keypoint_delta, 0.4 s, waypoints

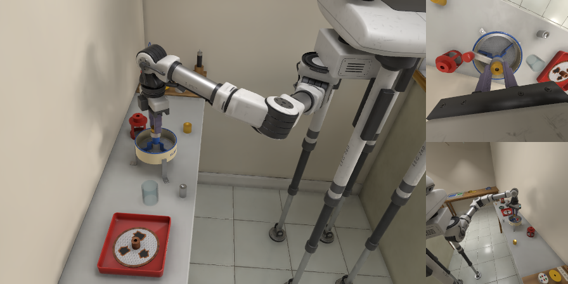R -130 637 844, 1 100 1, 50 0 -87, 25. Camera 801, 5 63 78, 100 -7 0

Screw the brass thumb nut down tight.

R500499499515500496485500504
